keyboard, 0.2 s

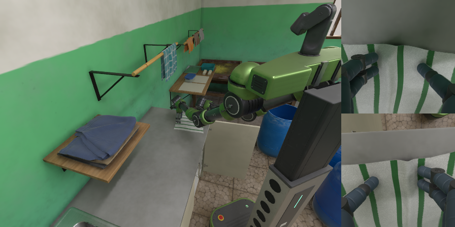R 216 907 1196, -1 100 -3, -31 -3 -95, 59, tips 0 -39 146, 12 37 147, -12 37 147. L 35 906 1253, -1 100 -3, 31 3 95, 59, tips 0 38 146, 12 -38 147, -12 -37 147. Base. Camera 1838, -3 56 83, 100 5 0

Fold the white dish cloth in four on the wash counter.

R> d1 f4 w2 q1 L> d1 f5 q1
